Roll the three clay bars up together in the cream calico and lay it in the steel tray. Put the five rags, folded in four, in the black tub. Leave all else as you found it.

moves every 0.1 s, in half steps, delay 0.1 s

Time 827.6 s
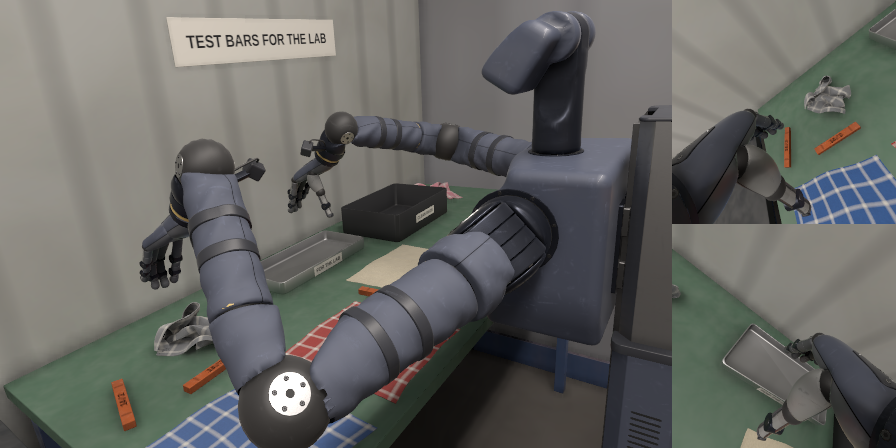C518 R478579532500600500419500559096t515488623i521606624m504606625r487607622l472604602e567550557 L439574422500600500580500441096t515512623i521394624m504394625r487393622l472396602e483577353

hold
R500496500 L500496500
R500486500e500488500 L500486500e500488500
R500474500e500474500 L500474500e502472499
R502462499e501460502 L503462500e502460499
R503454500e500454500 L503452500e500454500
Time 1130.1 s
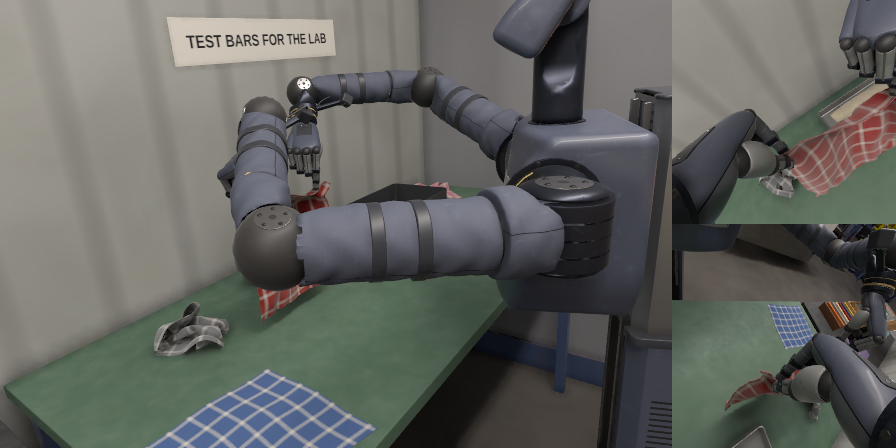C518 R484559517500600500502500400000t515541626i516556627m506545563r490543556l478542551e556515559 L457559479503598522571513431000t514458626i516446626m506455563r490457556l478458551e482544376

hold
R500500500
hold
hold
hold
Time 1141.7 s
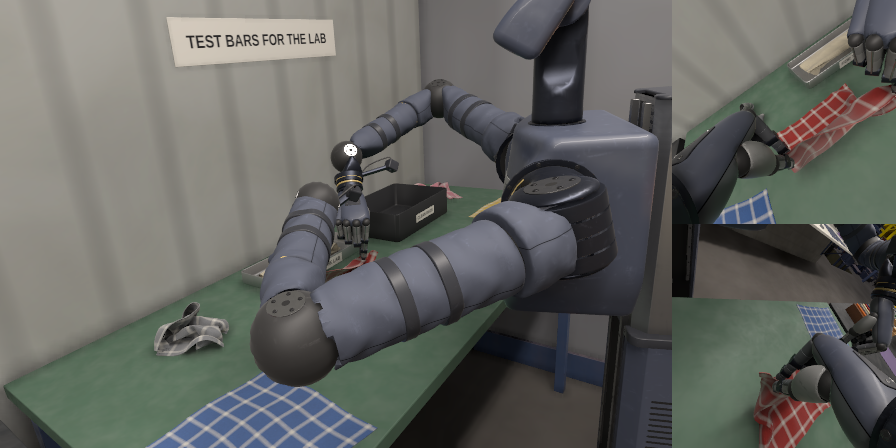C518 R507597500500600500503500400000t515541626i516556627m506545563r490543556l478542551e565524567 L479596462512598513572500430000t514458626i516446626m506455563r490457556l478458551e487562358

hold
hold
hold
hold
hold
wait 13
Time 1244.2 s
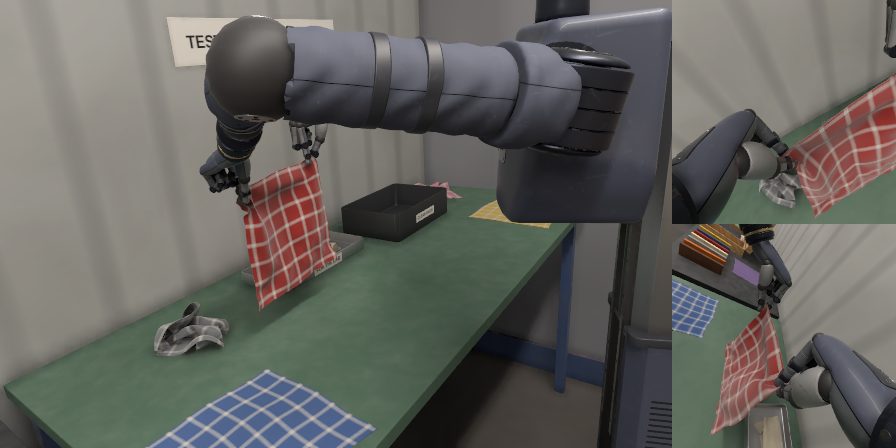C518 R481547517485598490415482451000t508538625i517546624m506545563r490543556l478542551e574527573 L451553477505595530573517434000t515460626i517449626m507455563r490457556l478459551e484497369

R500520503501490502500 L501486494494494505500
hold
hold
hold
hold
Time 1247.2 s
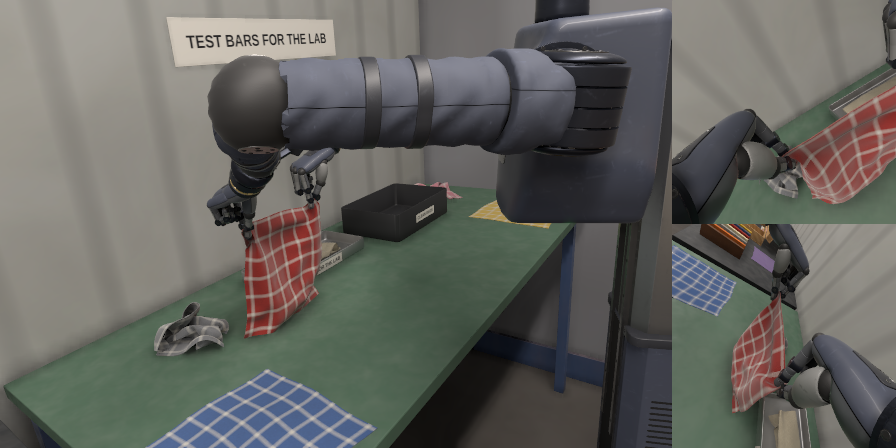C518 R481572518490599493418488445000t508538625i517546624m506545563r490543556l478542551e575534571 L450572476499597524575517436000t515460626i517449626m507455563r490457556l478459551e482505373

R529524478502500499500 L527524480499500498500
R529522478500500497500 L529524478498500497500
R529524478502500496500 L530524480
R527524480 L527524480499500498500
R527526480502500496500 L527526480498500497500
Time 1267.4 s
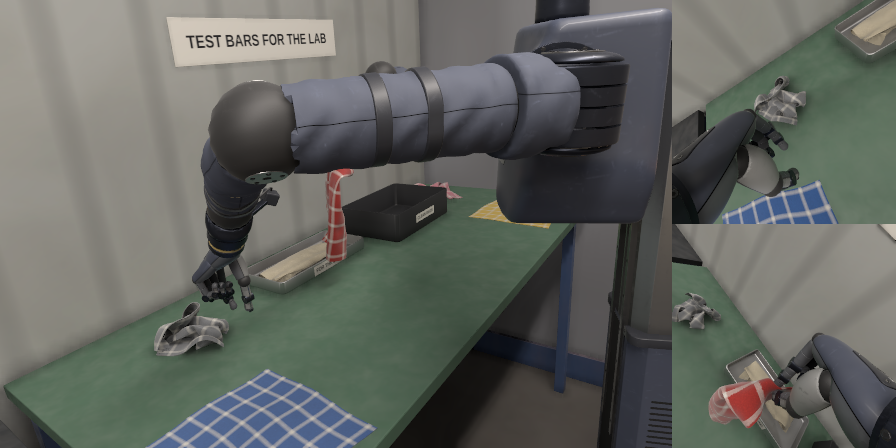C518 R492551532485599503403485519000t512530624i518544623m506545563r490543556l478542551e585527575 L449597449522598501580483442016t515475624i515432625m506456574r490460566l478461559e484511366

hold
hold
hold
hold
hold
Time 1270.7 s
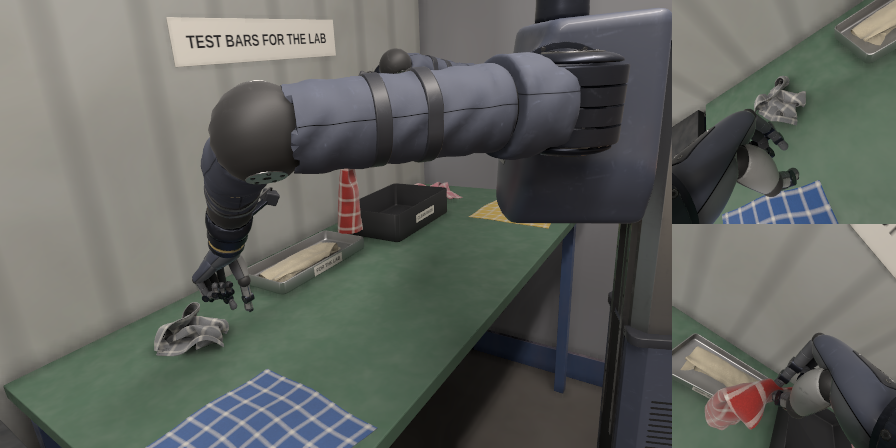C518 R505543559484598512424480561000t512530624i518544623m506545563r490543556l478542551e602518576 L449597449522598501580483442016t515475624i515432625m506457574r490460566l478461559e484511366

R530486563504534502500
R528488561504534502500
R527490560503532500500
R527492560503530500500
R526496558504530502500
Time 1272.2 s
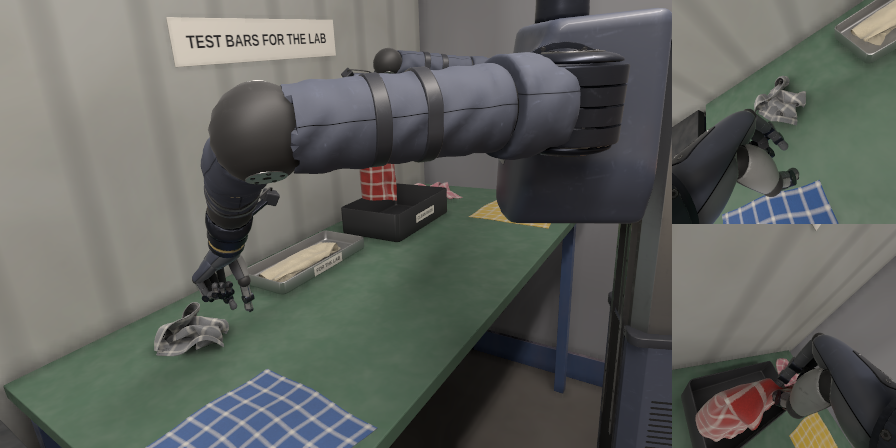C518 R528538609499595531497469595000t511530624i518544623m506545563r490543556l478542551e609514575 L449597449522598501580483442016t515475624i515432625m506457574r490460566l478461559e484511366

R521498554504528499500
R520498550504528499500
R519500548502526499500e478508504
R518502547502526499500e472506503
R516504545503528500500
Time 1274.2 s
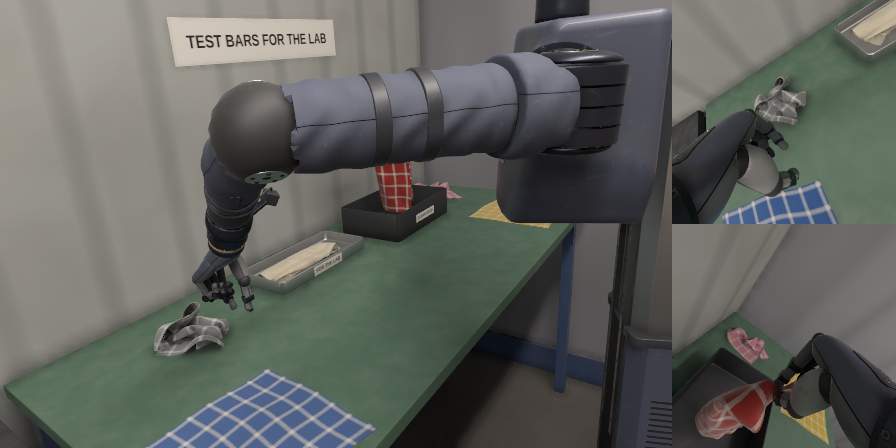C518 R541560643518595524556470577000t511530624i518544623m506545563r490543556l478542551e591526575 L449597449522598501580483442016t515475624i515432625m506456574r490460566l478461559e484511366

R500504500
R500500500
hold
hold
hold
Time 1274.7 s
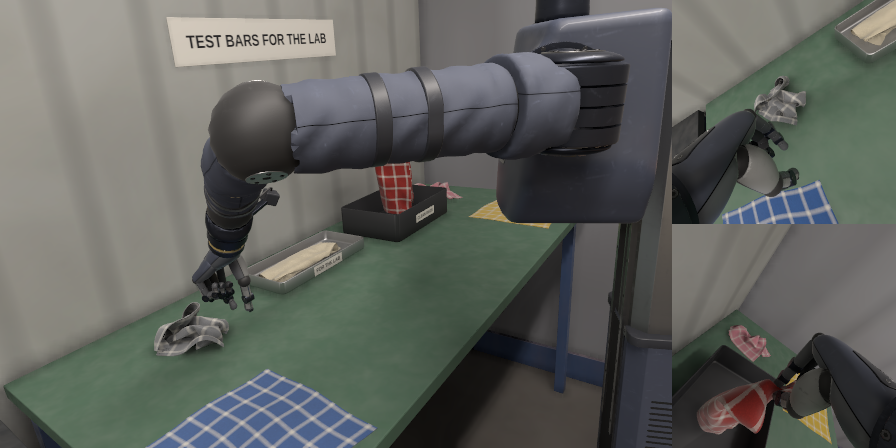C518 R542561644517596523556471577000t511530624i518544623m506545563r490543556l478542551e591526575 L449597449522598501580483442016t515475624i515432625m506456574r490460566l478461559e484511366

hold
hold
hold
hold
hold
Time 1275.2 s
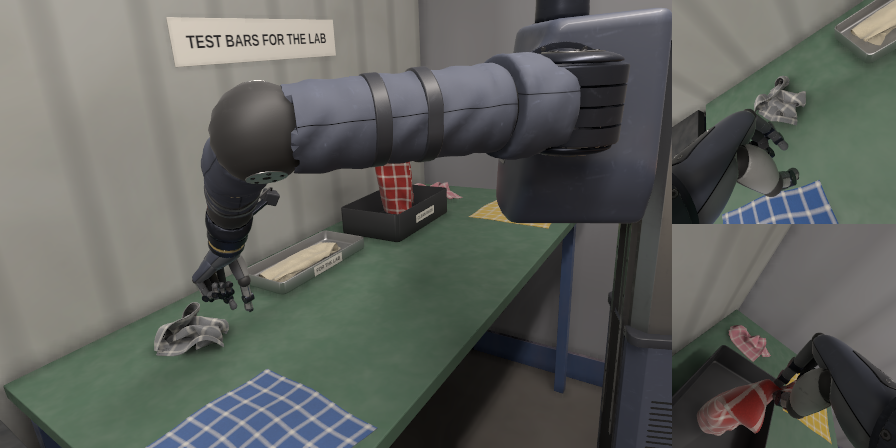C518 R542561644518596523556471577000t511530624i518544623m506545563r490543556l478542551e591526575 L449597449522598501580483442016t515475624i515432625m506456574r490460566l478461559e484511366

hold
hold
hold
hold
hold
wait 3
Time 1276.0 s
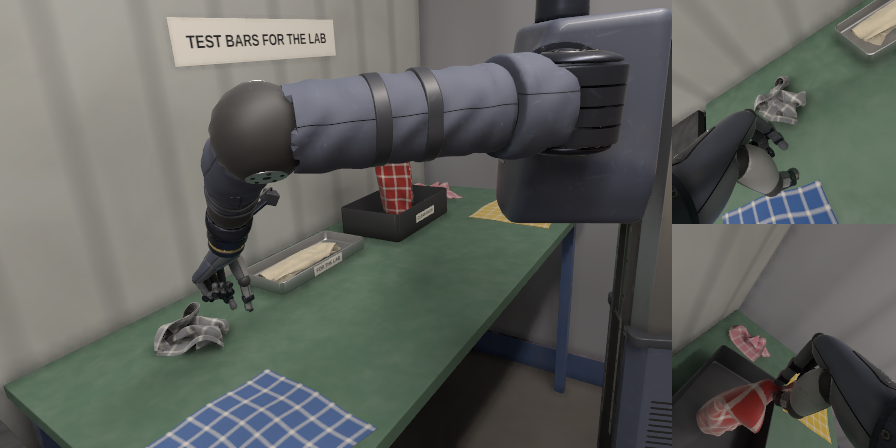C518 R542561644517596523556471577000t511530624i518544623m506545563r490543556l478542551e591526575 L449597449522598501580483442016t515475624i515432625m506456574r490460566l478461559e484511366

hold
hold
hold
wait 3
R500508500498500501500
R498516501497500502500
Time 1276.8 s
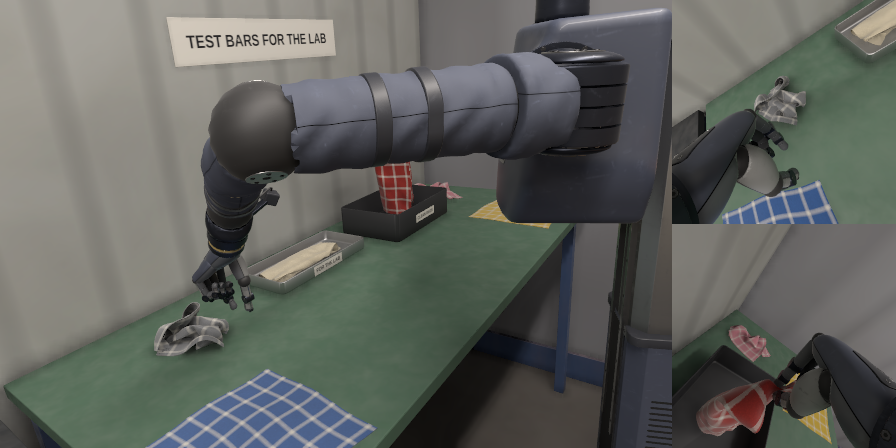C518 R542562644517596523556471577000t511530624i518544623m506545563r490543556l478542551e591526575 L449597449522598501580483442016t515475624i515432625m506456574r490460566l478461559e484511366

R498520501497500502500
R498522501497500502500
R498524497495500504500
R495522494
R492522489497500502500
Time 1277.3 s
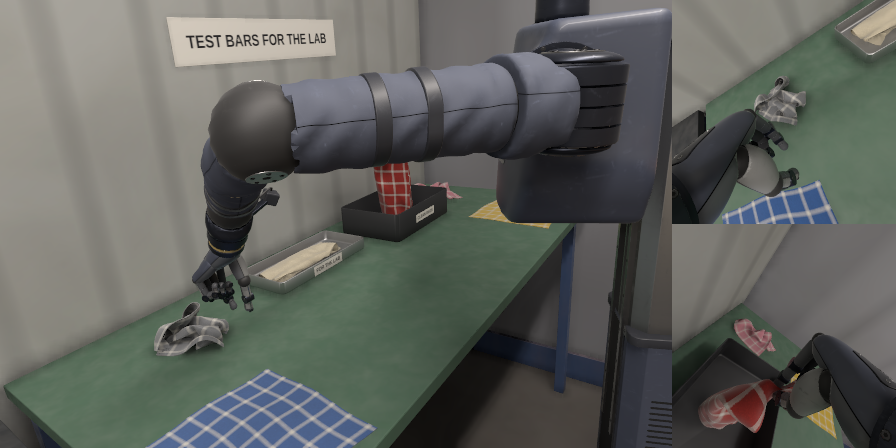C518 R541568644515597520557475578000t511530624i518544623m506545563r490543556l478542551e590528575 L449597449522598501580483442016t515475624i515432625m506457574r490460566l478461559e484511366

R489522486
R486522481497500502500
R483522478497500502500
R482522476e496502498
R484524475497500502500
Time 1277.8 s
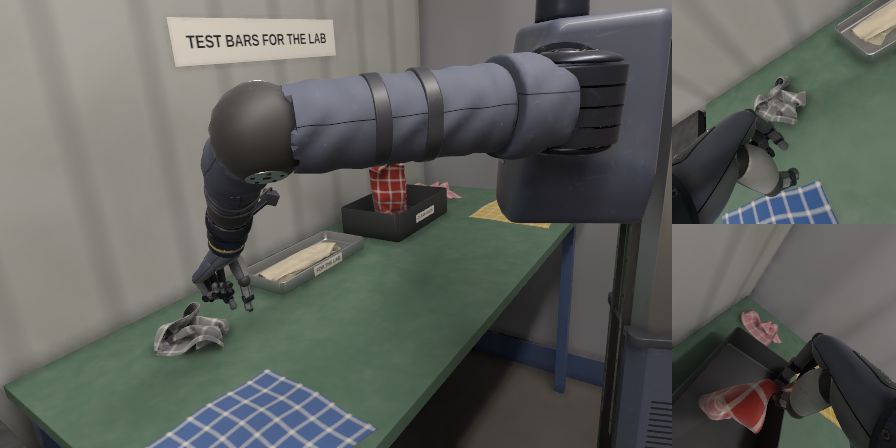C518 R537574639513598517558478579000t511530624i518543623m506545563r490543556l478542551e589530574 L449597449522598501580483442016t515475624i515432625m506456574r490460566l478461559e484511366

R482524476
R483526478497500502500
R483526478495500504500
R483526478494500505500
R484530475494500505500
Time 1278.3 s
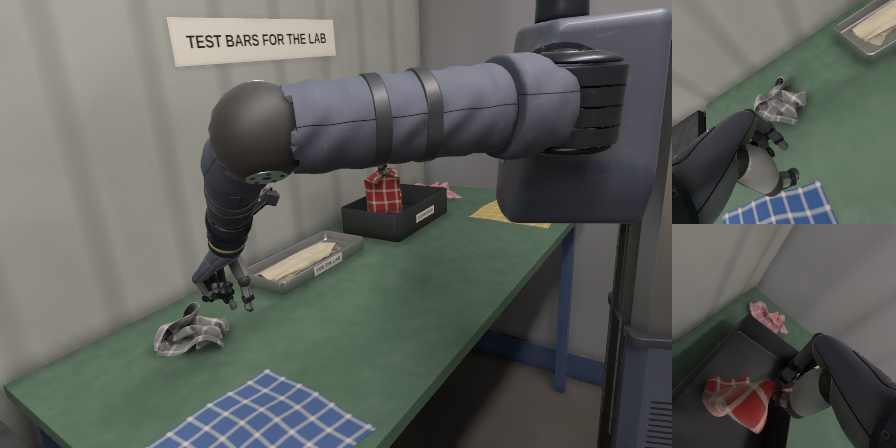C518 R532581632510598514558483580000t511530624i518543623m506545563r490543556l478542551e587532574 L449597449522598501580483442016t515475624i515432625m506456574r490460566l478461559e484511366

R484532475494500505500
R481532474494500505500
R481532474494500505500
R481532474494500505500
R482528476494500505500
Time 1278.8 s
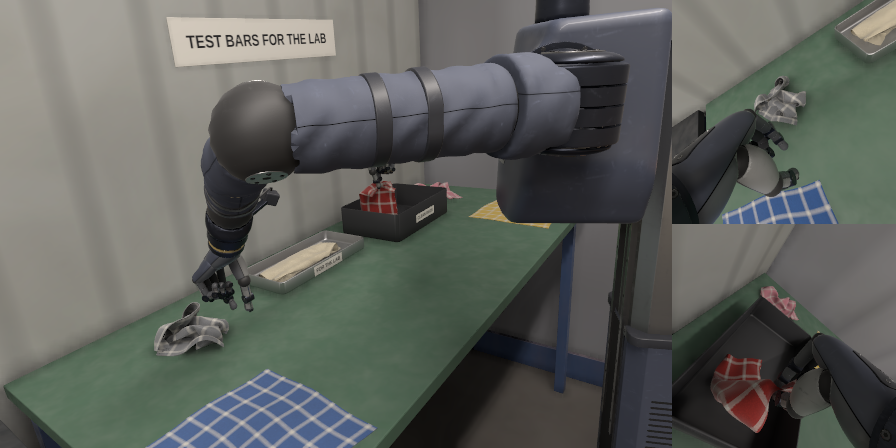C518 R527590625506599508559490580000t511530624i518543623m506545563r490543556l478542551e585536572 L449597449522598501580483442016t515475624i515432625m506456574r490460566l478461559e484511366

R485526476494500505500
R487524480494500505500
R489520486495500504500
R492514489497500502500
R495508494
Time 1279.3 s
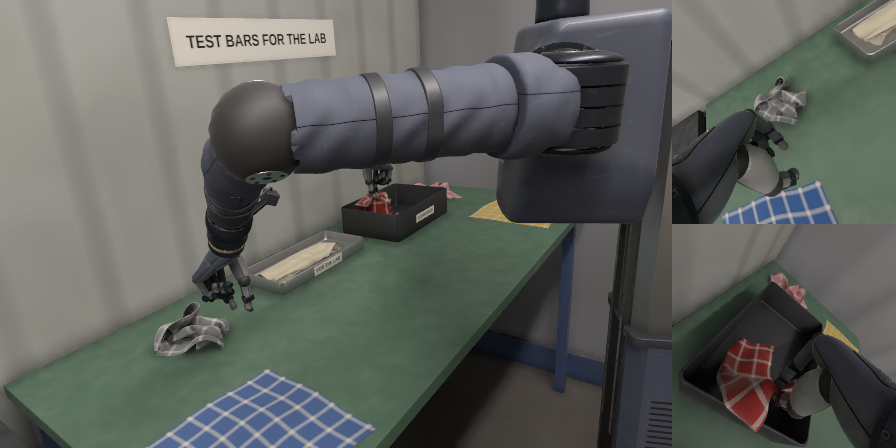C518 R523596620502600503559496581000t511530624i518543623m506545563r490543556l478542551e583539571 L449597449522598501580483442016t515475624i515432625m506457574r490460566l478461559e484511366

hold
R500500500
hold
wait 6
R504506505497498502500
R507514512495496506500
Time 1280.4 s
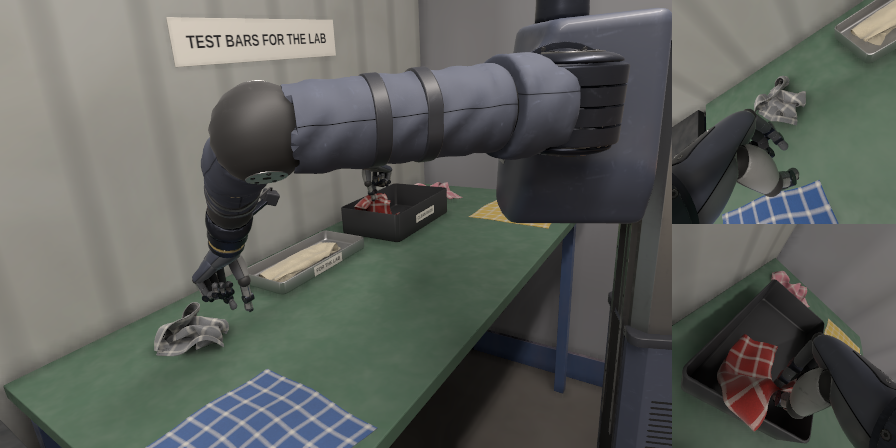C518 R523597620502600502559497581000t511530624i518543623m506545563r490543556l478542551e583540571 L449597449522598501580483442016t515475624i515432625m506456574r490460566l478461559e484511366

R512518519494494509500
R513520520494492512500
R514522522492492513500
R512524523491492512500
R511524524491492512500
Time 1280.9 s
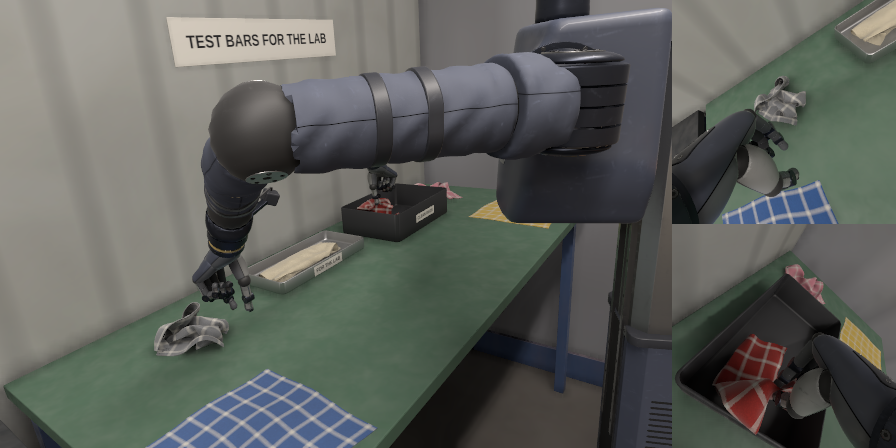C518 R525603625492600496553508584000t511530624i518543623m506545563r490543556l478542551e588539572 L449597449522598501580483442016t515475624i515432625m506456574r490460566l478461559e484511366

R512524523493494510500
R512522523494496509500
R512522523494496509500
R512522523494494509500
R512522523494496509500
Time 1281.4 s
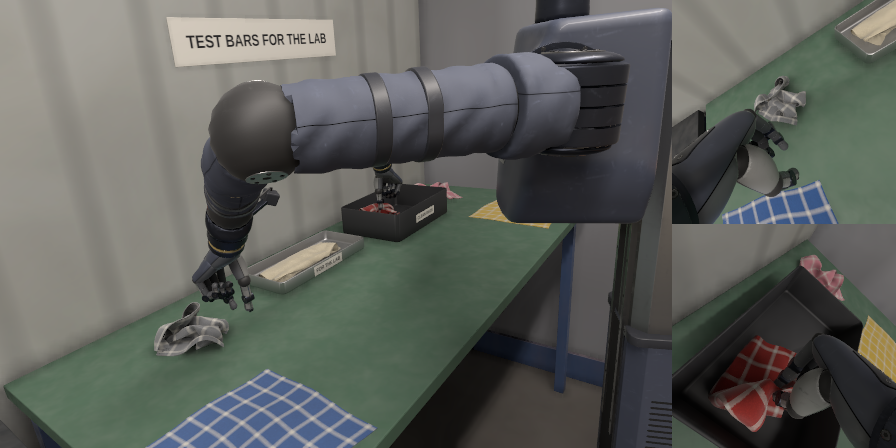C518 R528609631484598488548518586000t511530624i518543623m506545563r490543556l478542551e591539572 L449597449522598501580483442016t515475624i515432625m506456574r490460566l478461559e484511366

R512522523496496508500
R511522524496496508500
R510520523496498508500
R510518523496498508500
R510516523493498508500
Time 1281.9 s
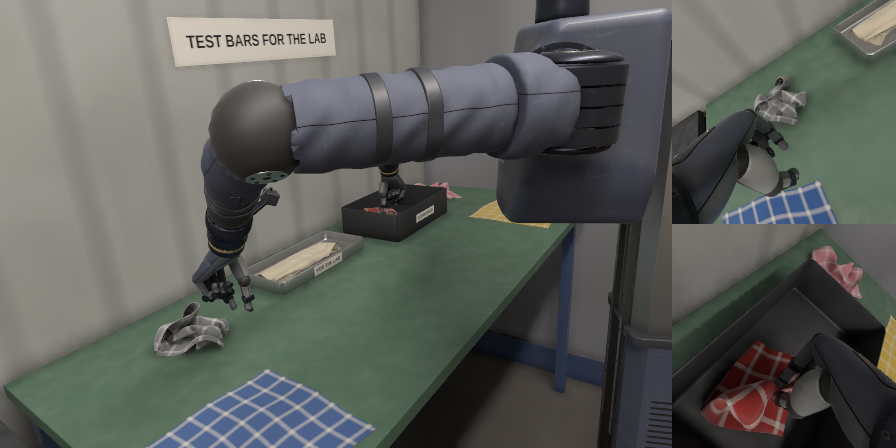C518 R531615637477596483543526586000t511530624i518543623m506545563r490543556l478542551e590541571 L449597449522598501580483442016t515475624i515432625m506456574r490460566l478461559e484511366

R508516521493498508500
R508518521493498508500
R510518523494498505500
R508514521494498505500
R508512517494498505500
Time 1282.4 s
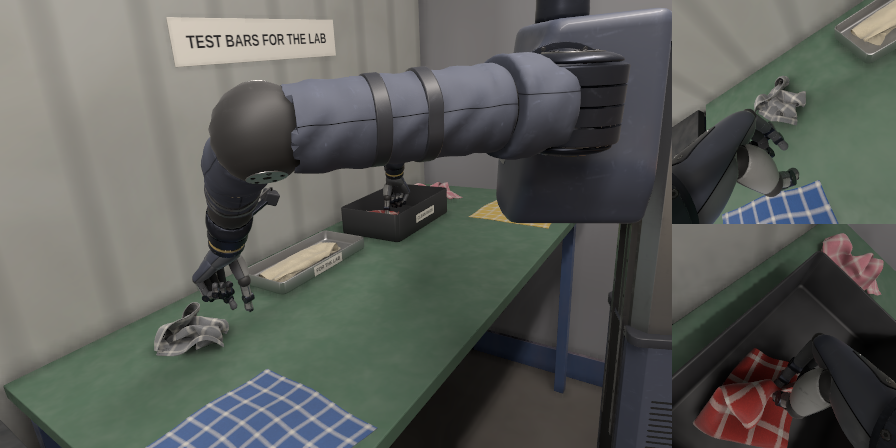C518 R533620643471593476539534585000t511530624i518543623m506545563r490543556l478542551e584544570 L449597449522598501580483442016t515475624i515432625m506456574r490460566l478461559e484511366

R505510514496500505500
R504506509
R505502506500500500500t504507498i500501500m500500502r500500502l500499501
Rt504500500i498516503m500500506r500498506l501498505
R500500503t504496500i497523503m500497509l501498507
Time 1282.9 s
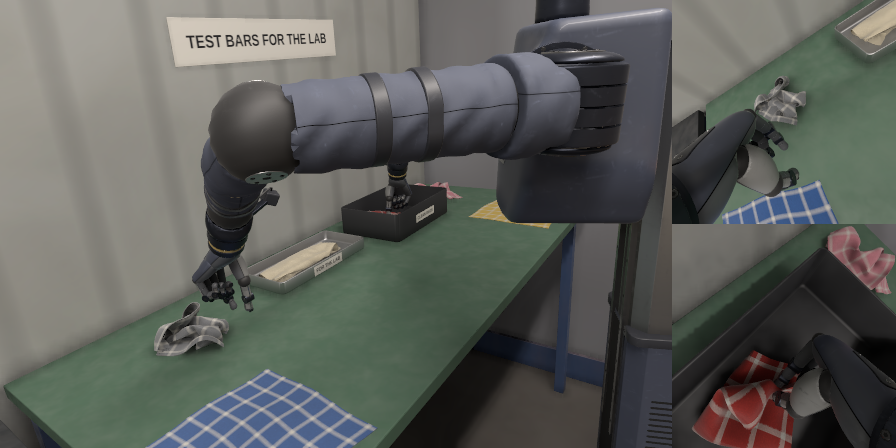C518 R535622646469591473538538585000t511529624i518544623m506545564r490542557l478541551e574543568 L449597449522598501580483442016t515475624i515432625m506456574r490460566l478461559e484511366

Rt503494500i497525501m500499508r500499507l501499506
Rt501495500i499516499m500500506
R501498502i499507499m500500502r500500502l500500502e483492498
Ri500501500m500500501r500500502
R501496502
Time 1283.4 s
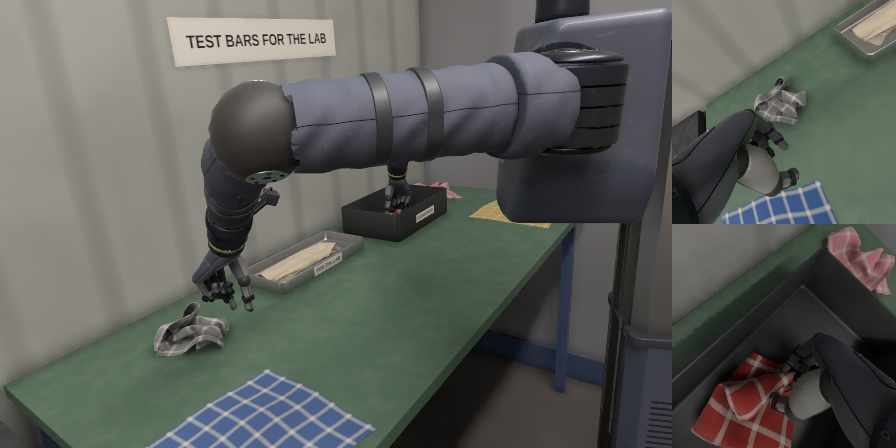C518 R535621646469591473538538585017t515524624i515570625m506543574r490541565l479539559e570542567 L449597449522598501580483442016t515475624i515432625m506456574r490460566l478461559e484511366

R504496505502500499500
R506492511506500498500e518504507
R506490515509500496500e535506506
R509488516512500493500e546508508
R507484512514500495500e550506510
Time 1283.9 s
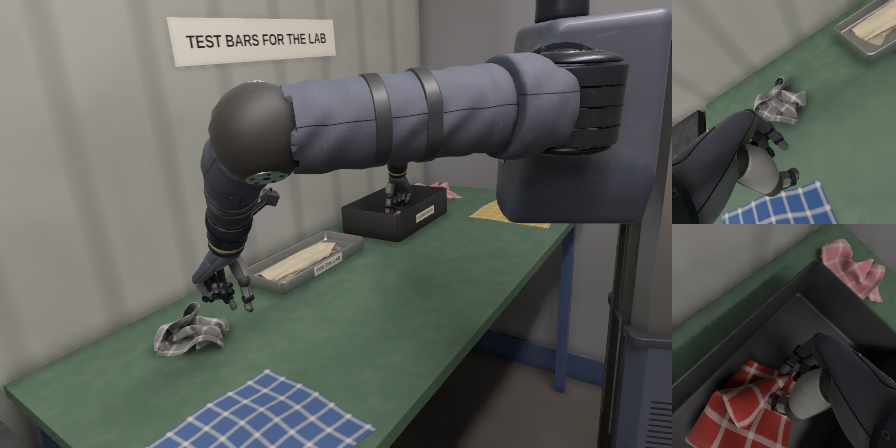C518 R536620649471593478539532586017t515524624i515569625m506543574r490540566l479539559e573542568 L449597449522598501580483442016t515475624i515432625m506456574r490460566l478461559e484511366

R505480506514500495500
R503478500511500494500
R499478496508500494500
R498472491508500494500
R496468488507498492500
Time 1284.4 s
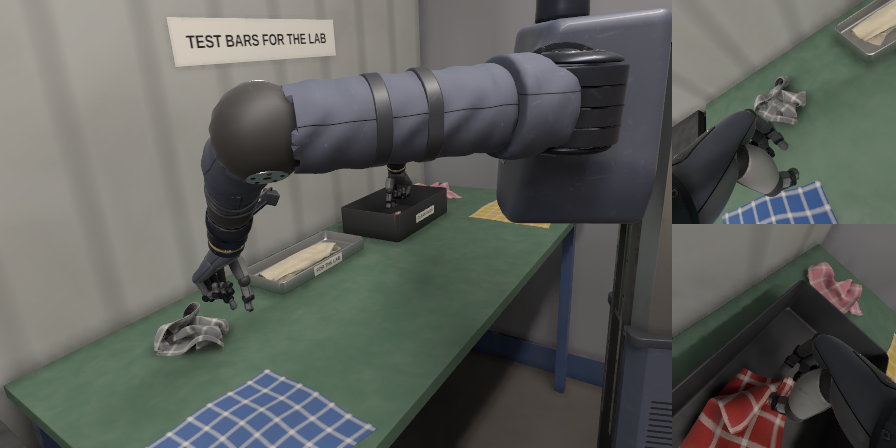C518 R537614650477597488540521589017t515524624i515569625m506543574r490540566l479539559e584542570 L449597449522598501580483442016t515475624i515432625m506456574r490460566l478461559e484511366

R498464487506498491500
R498462484506500491500
R498460484506500491500
R496462481504498492500
R491460472506496491500
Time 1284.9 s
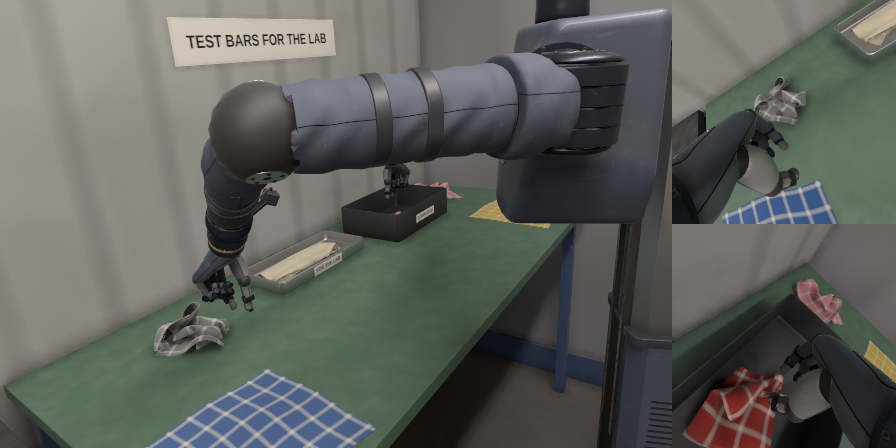C518 R536604646485599494541512590017t515524624i515569625m506543574r490540566l479539559e592537573 L449597449522598501580483442016t515475624i515432625m506457574r490460566l478461559e484511366

R488456461507496490500
R483454448506494488500
R480452437506492488500
R478452434504490489500
R478456437504490489500
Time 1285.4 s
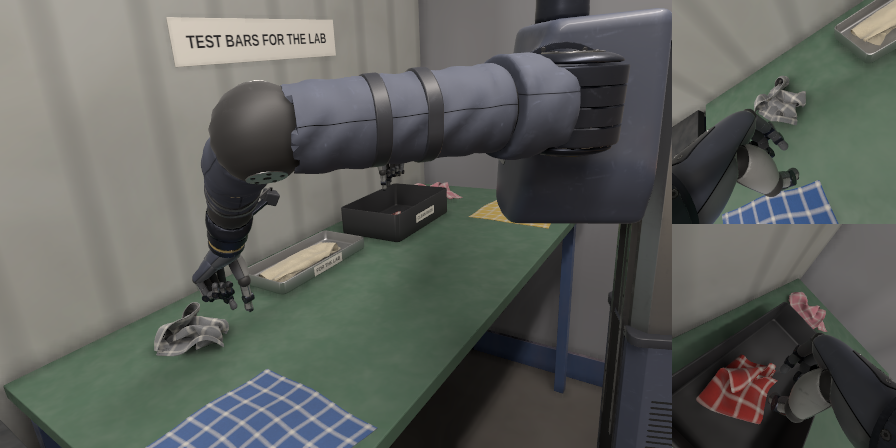C518 R533592633495600500536502593017t515524624i515569625m506543574r490540566l479539559e598531574 L449597449522598501580483442016t515475624i515432625m506456574r490460566l478461559e484511366

R480464447504492492500
R484474459502494493500
R492486476
hold
R500500500500500500500
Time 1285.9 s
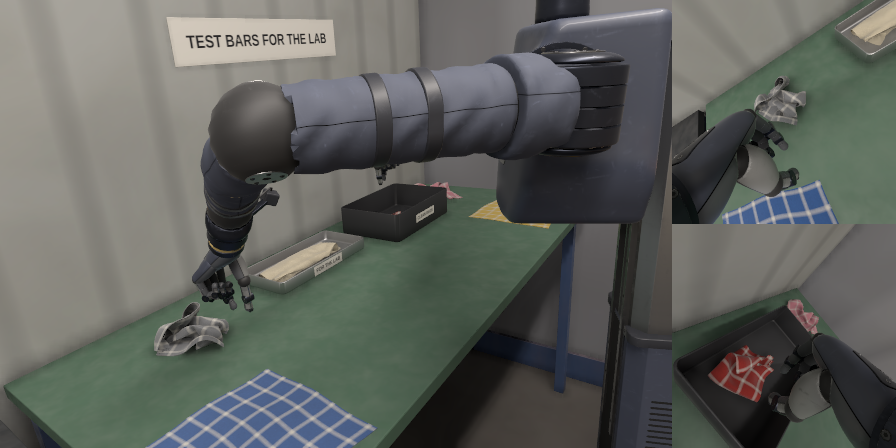C518 R529585623501600503531497595017t515524624i515569625m506543574r490540566l479539559e598529574 L449597449522598501580483442016t515475624i515432625m506456574r490460566l478461559e484511366

hold
R500502500500498500500t500504500i500496500
R498512501500492500500
R497524502502484499500t500504500i500495500
R496534505503476500500t500503500i500495500
R495540506503472500500t500503500i500495500
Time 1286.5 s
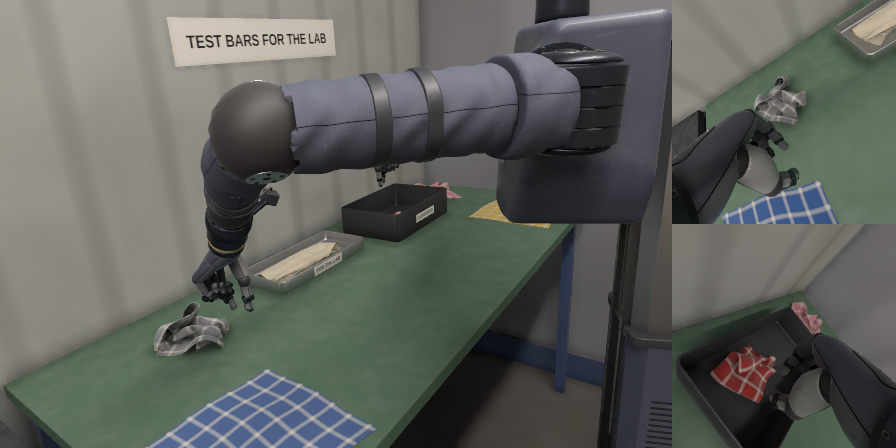C518 R529588623501600503525496597012t515528624i515566625m506543574r490540566l479539559e599530574 L449597449522598501580483442016t515475624i515432625m506457574r490460566l478461559e484511366

R496544508503470500500t499503500i500495500
R495548506503468500500t499503500i500495500
R495548506503466500500t500503500i501495500
R495546506503466500500t500503500i501495500
R495542506504470502500t500504500i501495500
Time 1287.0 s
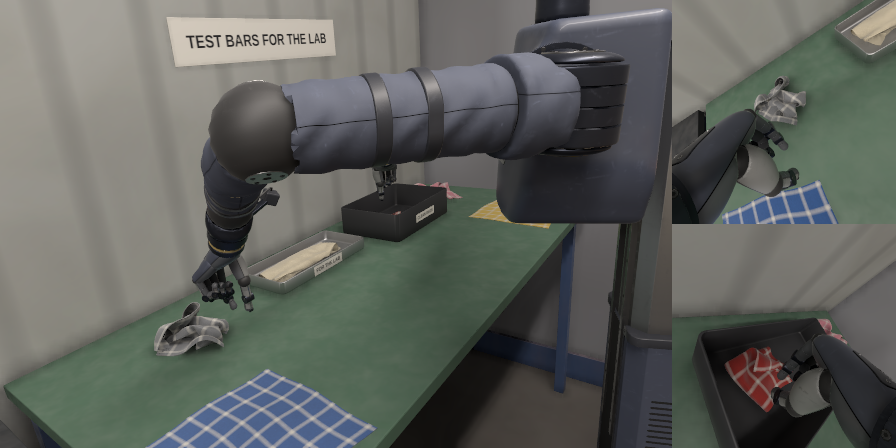C518 R527600625500600506497494600003t515532624i516558626m506543574r490540566l479539559e602530574 L449597449522598501580483442016t515475624i515432625m506456574r490460566l478461559e484511366

R496540505504474502500i500495500
R496532505501478502500t500504500i500496499
R497524502501484502500t500504500i500497499
R498512501501492502500t500504500
Rt500504500
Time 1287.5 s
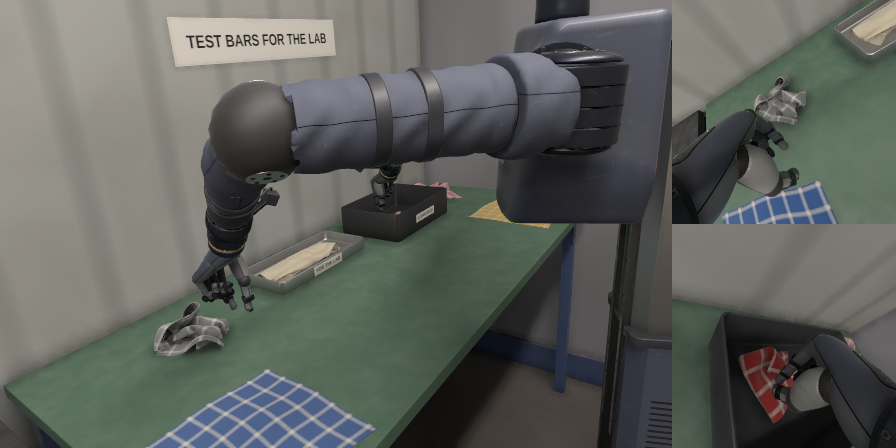C518 R526610627498600508474492596000t515537624i517551625m506543574r490540566l479539559e604531574 L449597449522598501580483442016t515475624i515432625m506456574r490460566l478461559e484511366

Rt500505500i500499500
Rt500502499i500498499r500500499
R500502500t501505498i501494498m500500498r500500498l500500499
R500510500m500500497r500500497l500500498
R498518501m500500497r500500497l501500497
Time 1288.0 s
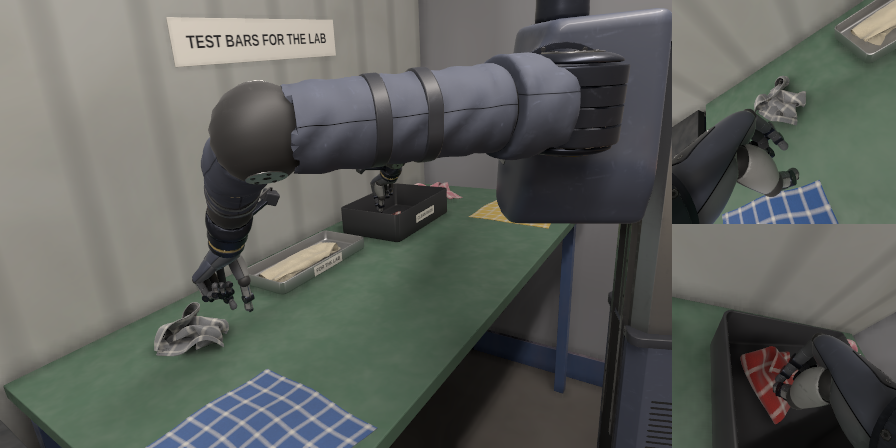C518 R526610627497600508473491596000t515540624i517551625m506543573r490541565l479539559e604531574 L449597449522598501580483442016t515475624i515432625m506456574r490460566l478461559e484511366

R497526502502502499500m500500497r500500497
R497530502m500500497l500501498e485516496
R496532501500502500500r499501498
R495528504501502502500t500504499
R497524502503504500500
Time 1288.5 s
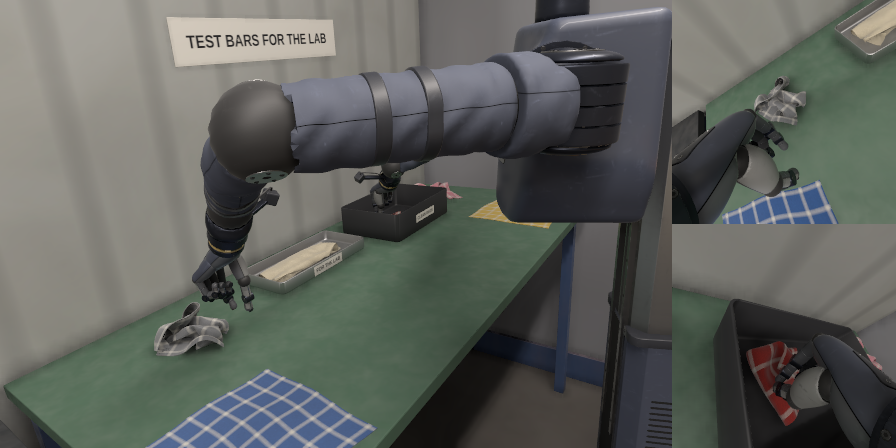C518 R525618627498600508474491596000t515540624i517551625m506543569r490541561l479540555e600536573 L449597449522598501580483442016t515475624i515432625m506457574r490460566l478461559e484511366

R498516504503504500500i501496499
R495510506503504500500t501506498i501494498
R494506512504504502500t501510496i502489496m500501499r500500499l501500499
R496502518506506501500t501512496i502488495m500500497r500501497l500501498
R500502523506508501500m500500497
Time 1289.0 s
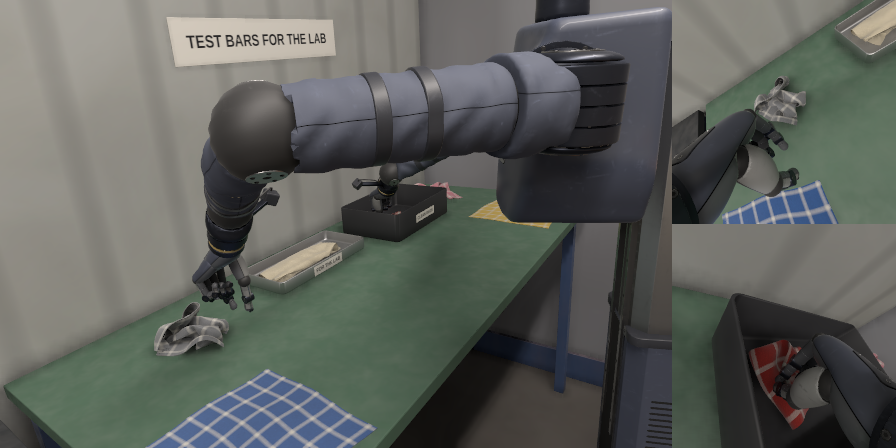C518 R523622630497599512478488597000t515540624i517550625m506544568r490541560l479540555e597540571 L449597449522598501580483442016t515475624i515432625m506456574r490460566l478461559e484511366

R499500526507508502500m500500497r500501497l500501498
R498500524508506501500m500501498l500501498
R498500524508504501500m500501498r500501498
R498500521507504502500m500501498
R497498520507504502500
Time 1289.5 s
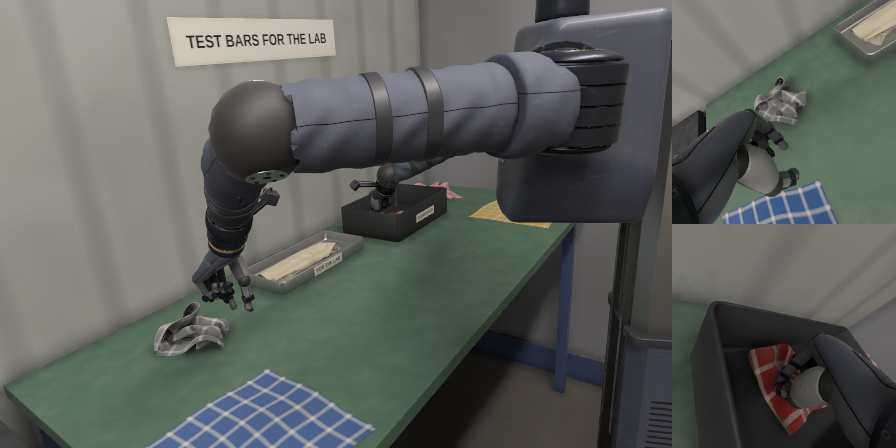C518 R523622637497598518484482597000t515541624i517550625m506545564r490543556l478542552e594543570 L449597449522598501580483442016t515475624i515432625m506456574r490460566l478461559e484511366

R497496520508504501500
R497494520508504501500
R500494520507504500500
R500494520507504500500
R500496520507502500500
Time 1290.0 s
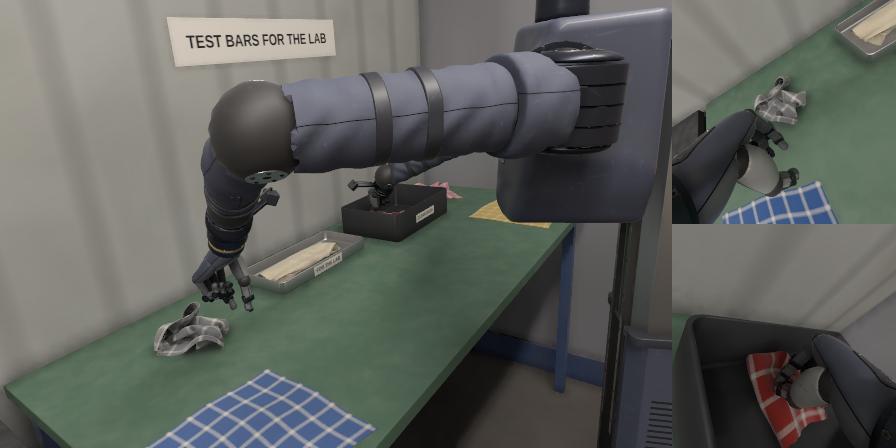C518 R523621642497597525488475596000t515541624i517550625m506545563r490543556l478542551e591546569 L449597449522598501580483442016t515475624i515432625m506456574r490460566l478461559e484511366

R499496518507502502500
R498496521507502502500
R498496521506502501500
R498496521506500501500
R500496520506500501500
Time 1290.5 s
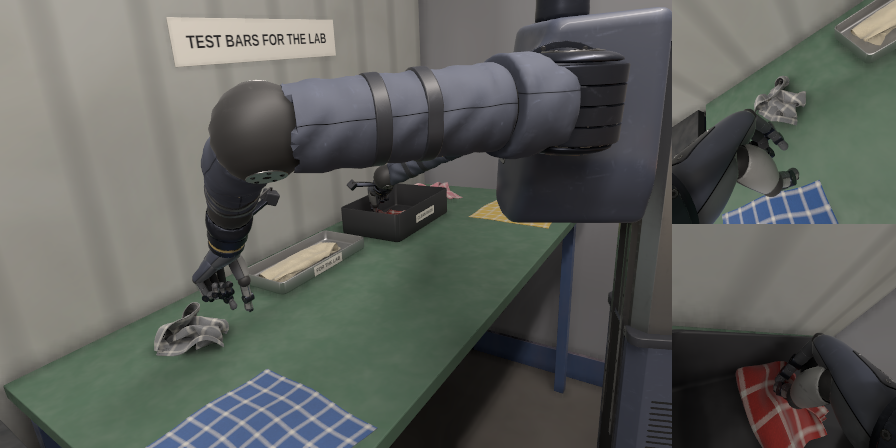C518 R522620648497595530489470595000t515541624i517550625m506545563r490543556l478542551e588547568 L449597449522598501580483442016t515475624i515432625m506456574r490460566l478461559e484511366

R500494520506500501500
R502494516504502499500
R502494513503502500500
R503490510
R504486509500502500500
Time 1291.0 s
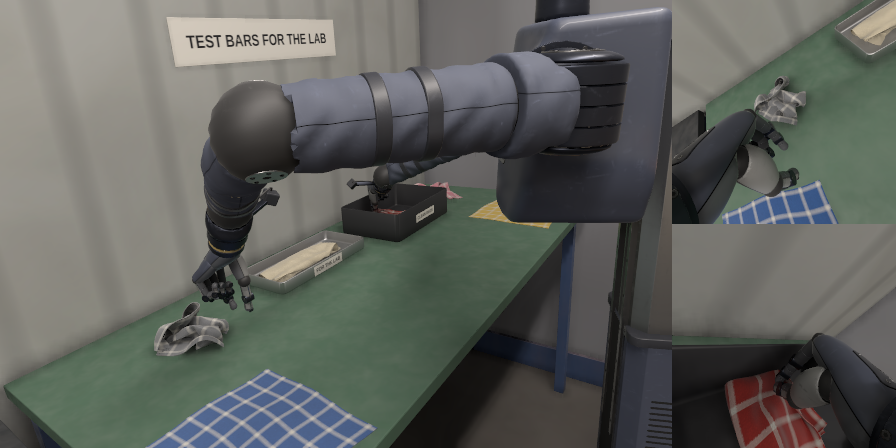C518 R523618653496594533490466594000t515541624i517550625m506545563r490543556l478542551e585548568 L449597449522598501580483442016t515475624i515432625m506456574r490460566l478461559e484511366

R505482506500504500500
R505478504
R504476502500504500500
R504474502500504500500i502489496
R501468492497504500500t501504498i500496498m500499503r500499502l501499501
